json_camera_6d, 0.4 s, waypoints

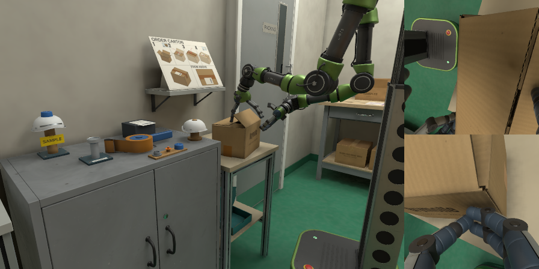R 345 -40 1386, -72 68 14, 29 12 95, 0, tips 0 -6 145, 12 2 146, -12 3 146. L 229 -83 1274, 20 97 13, -84 10 53, 126, tips 0 84 140, 12 -83 141, -12 -83 141. Base. Camera 436, -1 -97 -25
{"right": {"position": [0.345, -0.040, 1.386], "rotation": [-0.633, -0.719, 0.287, 0.294, 0.119, 0.948], "gripper": 0.000, "thumb": [0.000, -0.006, 0.145], "index": [0.012, 0.002, 0.146], "middle": [-0.012, 0.003, 0.146]}, "left": {"position": [0.229, -0.083, 1.274], "rotation": [-0.505, 0.216, -0.836, -0.840, 0.100, 0.533], "gripper": 0.126, "thumb": [0.000, 0.084, 0.140], "index": [0.012, -0.083, 0.141], "middle": [-0.012, -0.083, 0.141]}, "base": [0.000, 0.000, 0.000]}

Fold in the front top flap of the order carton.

{"right": {"position": [0.342, -0.040, 1.386], "rotation": [-0.633, -0.719, 0.287, 0.294, 0.119, 0.948], "gripper": 0.000, "thumb": [0.000, -0.004, 0.144], "index": [0.012, 0.002, 0.145], "middle": [-0.012, 0.001, 0.145]}, "left": {"position": [0.231, -0.081, 1.273], "rotation": [-0.505, 0.217, -0.835, -0.837, 0.111, 0.535], "gripper": 0.126, "thumb": [0.000, 0.080, 0.142], "index": [0.012, -0.082, 0.141], "middle": [-0.012, -0.083, 0.141]}, "base": [0.000, 0.000, 0.000]}
